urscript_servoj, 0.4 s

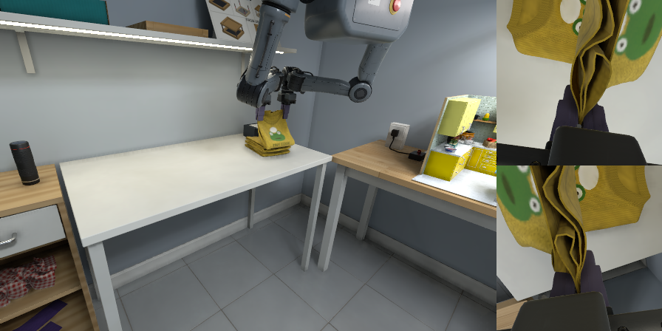R joints 15 11 -52 100 62 -107 -101, 405 -77 187, 7 0 -100, 100 1 7, 9. L joints 12 11 -49 101 55 -106 -95, 403 78 186, 7 1 -100, -100 -1 -7, 9. Torso joints 705. Base. Camera -615 730 417, 80 -47 -38, -49 -87 5
servoj([0.2545, 0.1912, -0.9057, 1.7457, 1.0877, -1.8716, -1.7610]) # right
rq_move(231) # right
servoj([0.2162, 0.1859, -0.8616, 1.7701, 0.9680, -1.8496, -1.6572]) # left
rq_move(232) # left
set_torso([0.705])
set_base([0.000, 0.000, 0.0000])

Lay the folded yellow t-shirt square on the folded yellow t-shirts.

servoj([0.3384, -0.0283, -0.6620, 1.3384, 0.9787, -1.8974, -1.9271]) # right
rq_move(243) # right
servoj([0.3057, -0.0272, -0.6213, 1.3790, 0.8680, -1.8807, -1.8227]) # left
rq_move(244) # left
set_base([0.000, 0.000, 0.0001])
